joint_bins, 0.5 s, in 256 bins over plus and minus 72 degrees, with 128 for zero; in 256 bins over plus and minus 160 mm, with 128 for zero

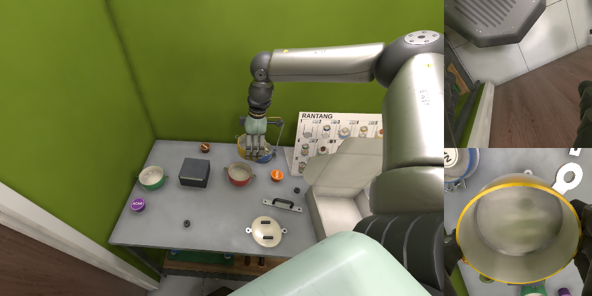R joints 114 51 -123 97 -74 14 -21, 540 -347 1037, 0 1 -100, -91 42 0, 106, tips 0 -62 145, 23 58 147, 0 62 146, -23 58 147. L joints -42 5 -9 126 0 -97 -46, 162 197 755, -22 0 -98, -56 82 12, 126, tips 0 76 145, 23 -74 147, 0 -74 147, -23 -74 147. Torso joints 814. Base. Head -24 46. Camera 126 -34 1542, 63 -28 -72, -41 -91 0

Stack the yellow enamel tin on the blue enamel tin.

136 121 119 89 120 146 58 185 128 128 128 128 128 128 128 128 128 128 128 128 128 128 128 128 128 128 128 255 128 128 128 128 128 128 128 128 128 128 128 128 128 128 128 128 128 128
